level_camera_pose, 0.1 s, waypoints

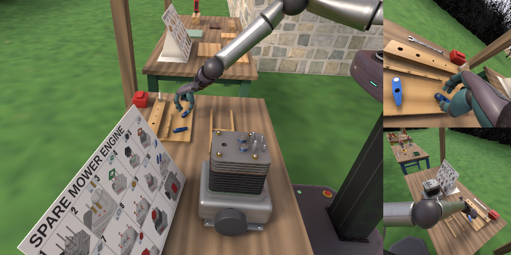R -16 582 933, 0 100 0, -89 0 46, 25, tips 15 27 124, 23 67 126, 6 67 125, -10 40 66, -21 39 60. Base. Camera 628, 1 59 81, 100 -3 0
R496645483500600500411500546025t500500500i500500500m500500500r500500500l500500500 B500500500

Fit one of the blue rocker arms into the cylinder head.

R496649483500600500411500546024i500499499l499500500 B501500500
